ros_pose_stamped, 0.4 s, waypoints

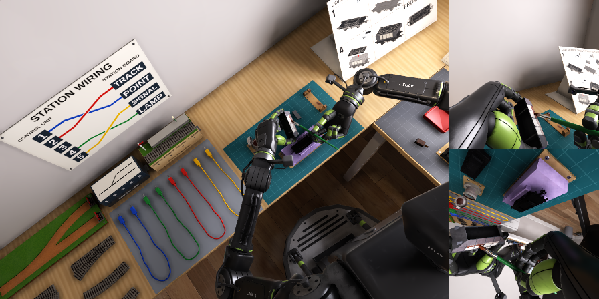R 391 -52 923, -10 90 43, -40 37 -84, 2, tips 14 39 124, 24 55 125, 6 56 125, -10 43 56, -22 42 51. L 469 -10 892, 12 -77 -63, -92 16 -36, 58, tips 14 4 124, 15 -93 127, 7 -45 63, -10 -43 56, -22 -42 51. Base. Camera 151 237 1825, 36 -4 -93, -51 -84 -16
right_pose: {position: {x: 0.3909, y: -0.0520, z: 0.9235}, orientation: {x: -0.527, y: 0.069, z: 0.198, w: 0.823}}
right_gripper: {position: 0.0018}
right_thumb: {thumb_x: 0.0143, thumb_y: 0.0387, thumb_z: 0.1241}
right_index: {index_x: 0.0240, index_y: 0.0554, index_z: 0.1248}
right_middle: {middle_x: 0.0056, middle_y: 0.0556, middle_z: 0.1255}
right_ring: {ring_x: -0.0100, ring_y: 0.0431, ring_z: 0.0556}
right_little: {little_x: -0.0219, little_y: 0.0419, little_z: 0.0511}
left_pose: {position: {x: 0.4689, y: -0.0097, z: 0.8918}, orientation: {x: 0.524, y: -0.736, z: 0.382, w: 0.194}}
left_gripper: {position: 0.0577}
left_thumb: {thumb_x: 0.0143, thumb_y: 0.0040, thumb_z: 0.1242}
left_index: {index_x: 0.0154, index_y: -0.0929, index_z: 0.1266}
left_middle: {middle_x: 0.0066, middle_y: -0.0447, middle_z: 0.0628}
left_ring: {ring_x: -0.0102, ring_y: -0.0426, ring_z: 0.0559}
left_little: {little_x: -0.0221, little_y: -0.0417, little_z: 0.0507}
base: {forward: 0.0000, left: 0.0000, turn_left: 0.000}

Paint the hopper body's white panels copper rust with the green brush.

right_pose: {position: {x: 0.3628, y: -0.0480, z: 0.9143}, orientation: {x: -0.527, y: 0.069, z: 0.198, w: 0.823}}
right_gripper: {position: 0.0000}
right_thumb: {thumb_x: 0.0150, thumb_y: 0.0498, thumb_z: 0.1203}
right_index: {index_x: 0.0230, index_y: 0.0510, index_z: 0.1232}
right_middle: {middle_x: 0.0058, middle_y: 0.0496, middle_z: 0.1230}
right_ring: {ring_x: -0.0102, ring_y: 0.0434, ring_z: 0.0554}
right_little: {little_x: -0.0215, little_y: 0.0419, little_z: 0.0511}
left_pose: {position: {x: 0.4694, y: -0.0097, z: 0.8916}, orientation: {x: 0.525, y: -0.736, z: 0.382, w: 0.194}}
left_gripper: {position: 0.0429}
left_thumb: {thumb_x: 0.0153, thumb_y: -0.0063, thumb_z: 0.1260}
left_index: {index_x: 0.0155, index_y: -0.0839, index_z: 0.1281}
left_ring: {ring_x: -0.0106, ring_y: -0.0421, ring_z: 0.0564}
left_little: {little_x: -0.0216, little_y: -0.0417, little_z: 0.0509}
base: {forward: 0.0001, left: 0.0000, turn_left: 0.000}
